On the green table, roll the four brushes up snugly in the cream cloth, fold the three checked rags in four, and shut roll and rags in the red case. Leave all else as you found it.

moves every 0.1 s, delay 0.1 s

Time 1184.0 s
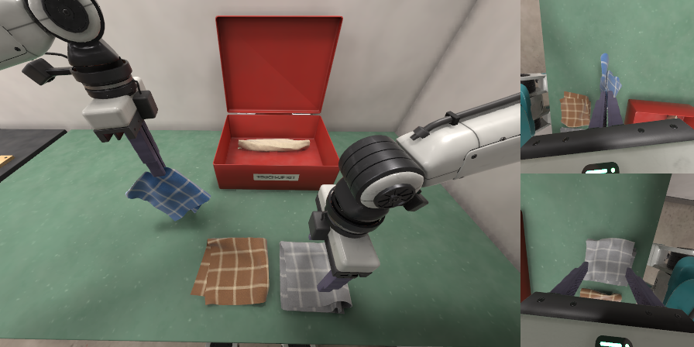C546 R531603285500600500498500400090e601506285 L445571322500600500475500597004e386522279 E500546

L508480508498484499500
L508480507498484499500
L509480507498484499500e512484504
L509480508498484499500e512478501
L508479508499484499500
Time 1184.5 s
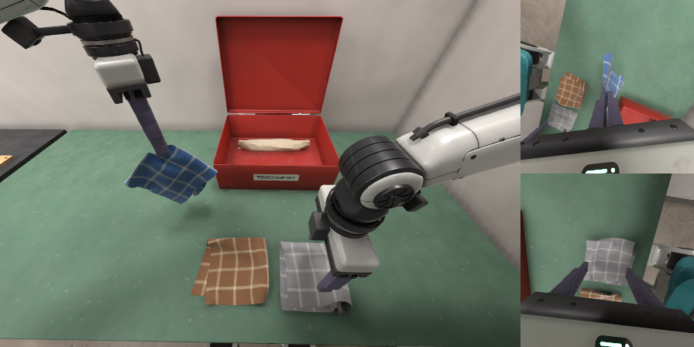C546 R531603285500600500498500400090e601506285 L450560326503600496447505585004e393514282 E500546

L508479508499484499500
L508481507498485499500
L505489504499491499500
hold
hold
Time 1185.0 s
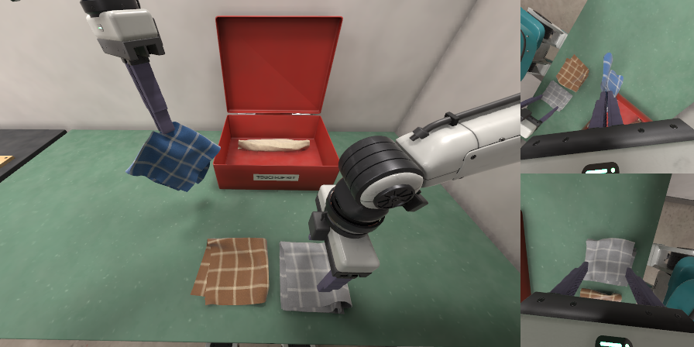C546 R531603285500600500498500400090e601507285 L454550330506600494427508568004e399508284 E500546

L500500500
hold
hold
hold
hold
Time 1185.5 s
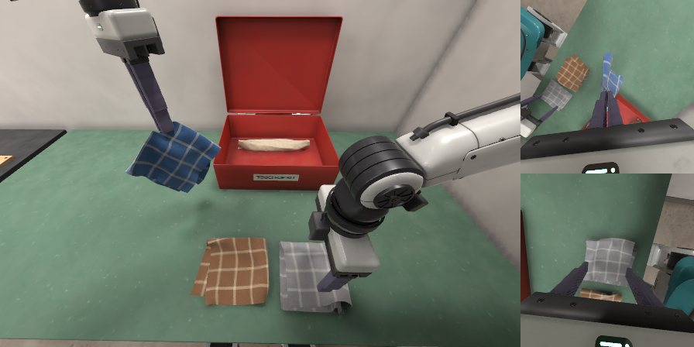C546 R531603285500600500498500400090e601507285 L454550330506600495427508568004e398508284 E500546

hold
hold
hold
hold
hold
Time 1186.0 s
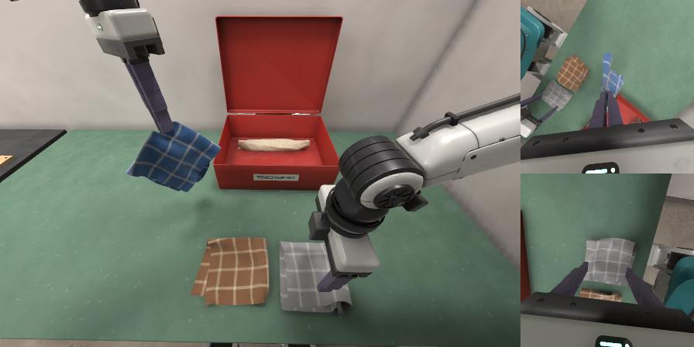C546 R531603285500600500498500400090e601507285 L454550330506600495427508568004e398508284 E500546

hold
hold
hold
hold
hold
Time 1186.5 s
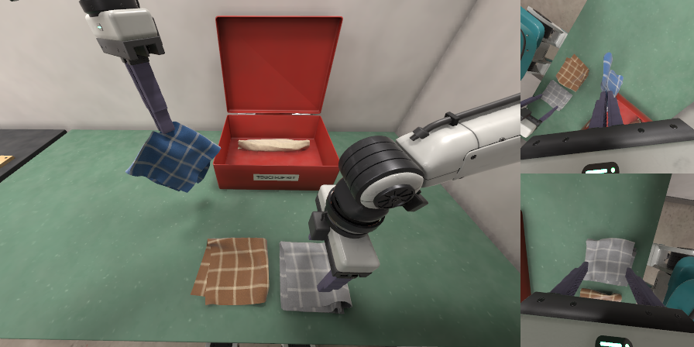C546 R531603285500600500498500400090e601507285 L454550330506600495427508568004e398508284 E500546

hold
L506495505499494498500
L512490509498489496500
L514489511497487496500
L514489511498486496500
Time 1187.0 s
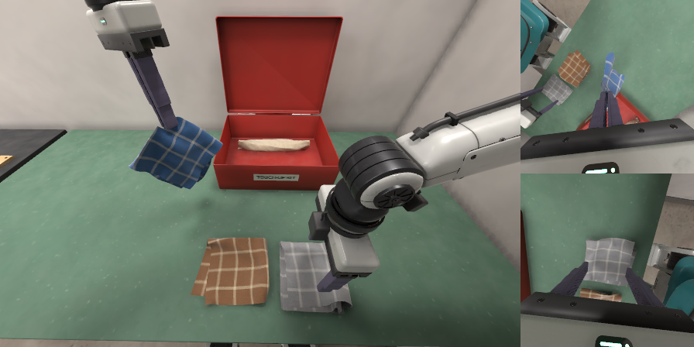C546 R531603285500600500498500400090e601507285 L456548332510599494422512561004e401507285 E500546

L513489510498486495500
L513488510498487495500
L514489511498487495500
L514489511498487495500
L514489511499487495500e509493501
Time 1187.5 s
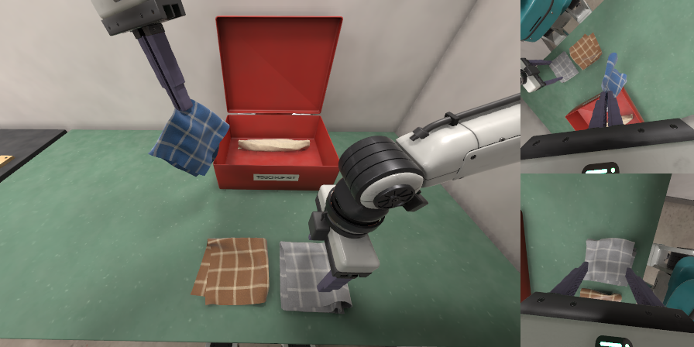C546 R531603285500600500498500400090e601507285 L464542338520598493410521539004e407505288 E500546

L514488511499487495500
L514488511498486495500
L514490512498486495500
L519494514499487495500
L523497516501487494500
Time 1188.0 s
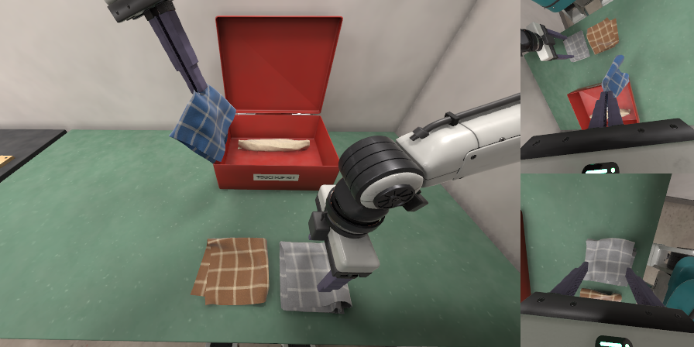C546 R531603285500600500498500400090e601507285 L471536344530595495406531514004e413503289 E500546

L526499517502487494500
L526499517502487493500
L526499518501487493500
L525499518501486493500
L525499518502486493500e506499502
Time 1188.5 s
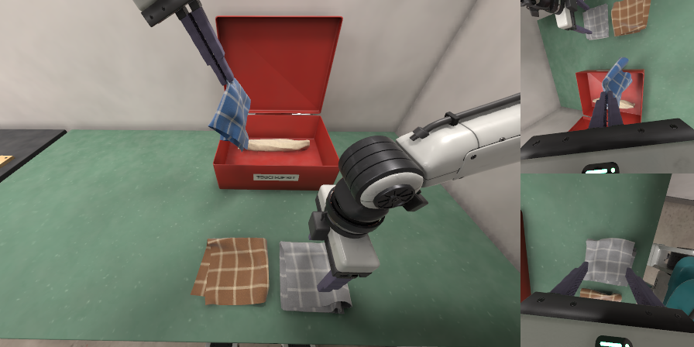C546 R531603285500600500498500400090e601506285 L485535353541591506409541492004e419504292 E500546

L525499518502487493500e507499502
L525499518502487493500e509500504
L525499518501487493500e509501503
L525499518501487493500
L525500518502487494500
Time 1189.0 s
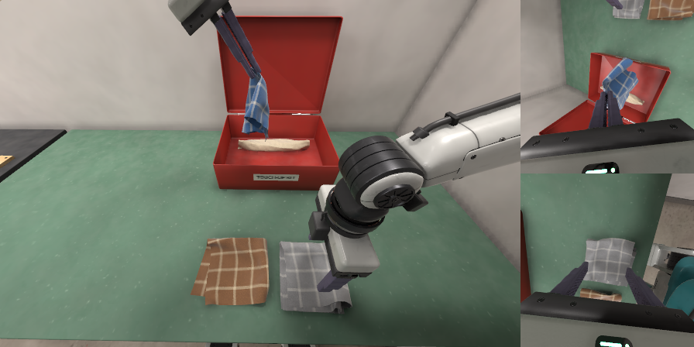C546 R531603285500600500498500400090e601506285 L499535363549585519420553471004e424504294 E500546

L525503519503488495500
L525507520503490495500
L525510520503491495500
L525510521504490495500
L525510521504490496500
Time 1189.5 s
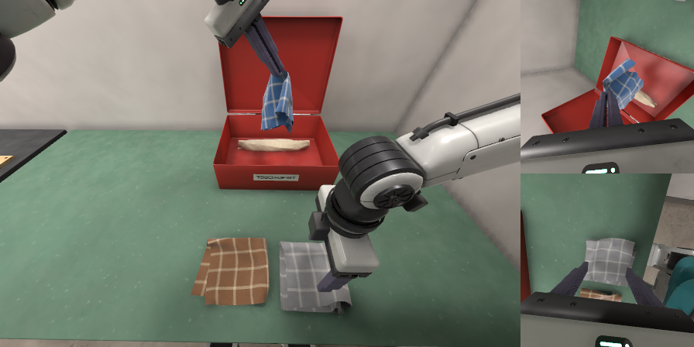C546 R531603285500600500498500400090e601507285 L513537373552579533433561457004e432506296 E500546

L525509520504491496500
L525509520504491495500e521503502
L523510519503491496500
L520513516503494497500
L516518513502498498500
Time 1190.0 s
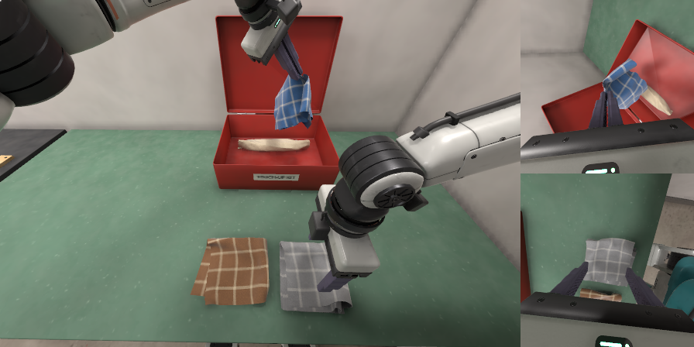C546 R531603285500600500498500400090e601506285 L526542384551573546446569451004e444509298 E500546

L514519511502500498500
L514519511502500498500
L514520511502499498500
L514520510502500498500
L514520510502500498500
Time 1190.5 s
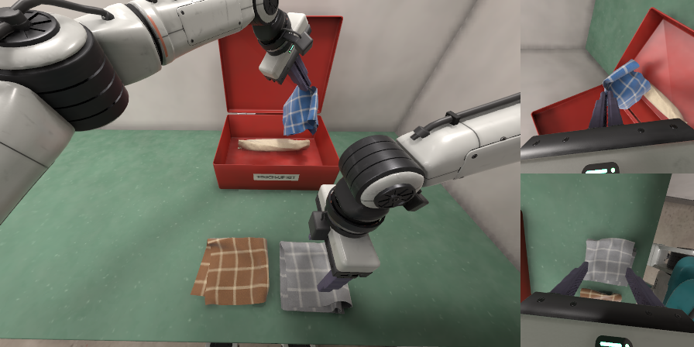C546 R531603285500600500498500400090e601506285 L535553391552569550450572452004e452517299 E500546

L513518510502500498500
L509511507
hold
hold
hold
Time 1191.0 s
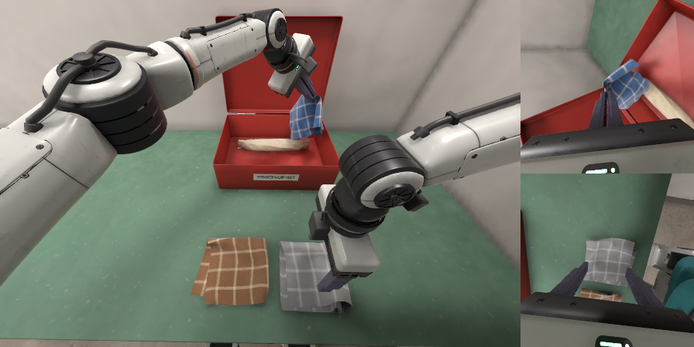C546 R531603285500600500498500400090e601506285 L540560395554567551452574454004e460524299 E500546

hold
hold
hold
hold
hold
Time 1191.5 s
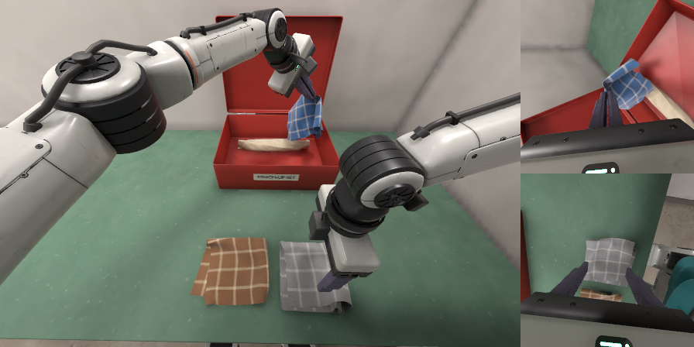C546 R531603285500600500498500400090e601506285 L540560395554567551451574454004e460524299 E500546

hold
hold
hold
hold
hold
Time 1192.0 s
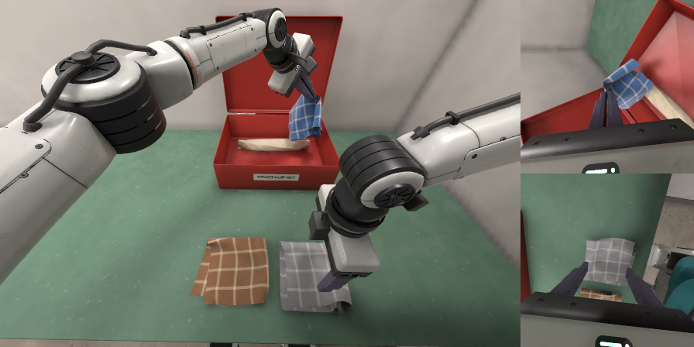C546 R531603285500600500498500400090e601506285 L540560395554567551451574454004e460524299 E500546

hold
hold
hold
hold
hold
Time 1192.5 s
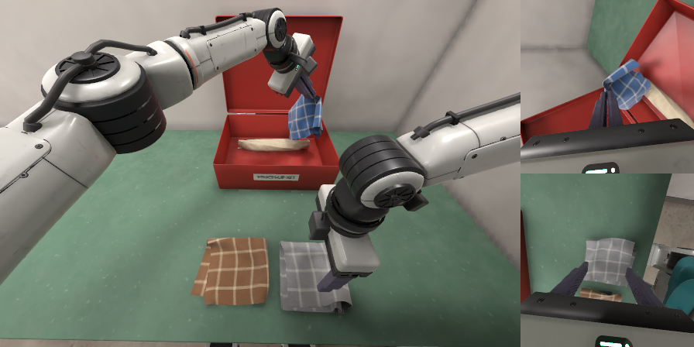C546 R531603285500600500498500400090e601506285 L540560395554567551452574454004e460524299 E500546

hold
hold
hold
hold
hold
